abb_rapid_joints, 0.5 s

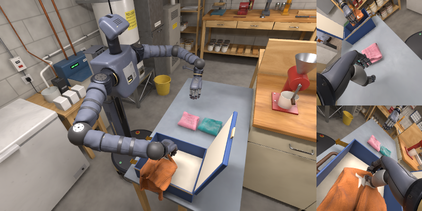R joints 76 74 -89 88 127 -67 -82, 473 -370 105, 1 4 -100, 12 99 4, 1, tips 16 41 123, 21 57 125, 4 57 124, -13 53 122, -27 55 109. L joints 74 44 -77 93 103 -68 -48, 519 132 136, 0 5 -100, 3 100 5, 35, tips 15 -22 124, 21 -72 125, 4 -72 125, -12 -72 122, -28 -74 109. Torso joints 690. Base. Camera 661 -824 854, -31 70 -64, 94 34 -9
T_ROB_R: MoveAbsJ [76.3,74.3,-89.4,88.1,126.6,-66.7,-81.7], vmax, fine, tool0;
T_ROB_R: g_MoveTo 0.9;
T_ROB_R: Set_thumb [16.1,40.8,122.7];
T_ROB_R: Set_index [21.3,56.8,124.8];
T_ROB_R: Set_middle [3.7,56.5,124.2];
T_ROB_R: Set_ring [-12.9,52.9,121.9];
T_ROB_R: Set_little [-27.2,54.7,109.0];
T_ROB_L: MoveAbsJ [74.1,44.2,-76.9,93.2,103.4,-68.4,-48.3], vmax, fine, tool0;
T_ROB_L: g_MoveTo 35.1;
T_ROB_L: Set_thumb [14.6,-21.8,124.3];
T_ROB_L: Set_index [21.2,-72.2,125.5];
T_ROB_L: Set_middle [4.2,-71.5,125.1];
T_ROB_L: Set_ring [-12.0,-72.0,121.9];
T_ROB_L: Set_little [-28.0,-74.4,109.1];
Set_torso [690.5];
Set_base [0.0,0.0,0.0];

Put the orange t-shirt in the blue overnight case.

T_ROB_R: MoveAbsJ [75.7,73.9,-89.3,88.3,127.1,-66.0,-81.7], vmax, fine, tool0;
T_ROB_R: g_MoveTo 0.5;
T_ROB_R: Set_thumb [15.7,46.1,120.7];
T_ROB_R: Set_index [20.8,52.7,123.1];
T_ROB_R: Set_middle [3.8,55.1,123.5];
T_ROB_R: Set_ring [-12.9,52.8,121.8];
T_ROB_R: Set_little [-27.5,55.1,109.0];
T_ROB_L: g_MoveTo 35.3;
T_ROB_L: Set_thumb [14.8,-21.9,124.4];
T_ROB_L: Set_index [21.1,-71.8,125.5];
T_ROB_L: Set_middle [4.2,-71.6,125.1];
T_ROB_L: Set_ring [-12.0,-72.1,121.9];
T_ROB_L: Set_little [-27.9,-74.2,109.1];
